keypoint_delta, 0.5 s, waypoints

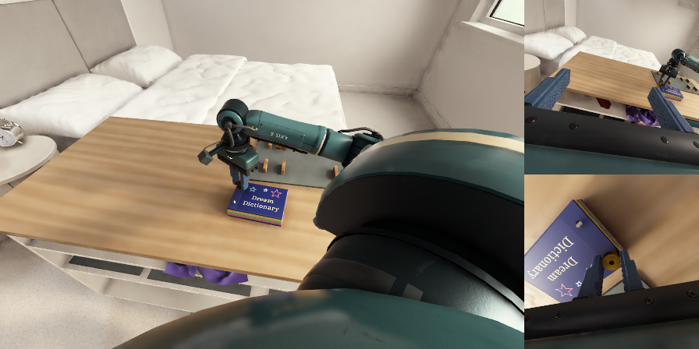R -63 446 430, 0 100 -1, -76 1 65, 24. L -517 191 -90, 8 7 99, 100 1 -8, 110. Base. Head -45 44. Camera 501, 0 69 72, 100 0 0

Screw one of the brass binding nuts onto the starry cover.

R499502500462500509539500490 L500500500 B500500500 E500500
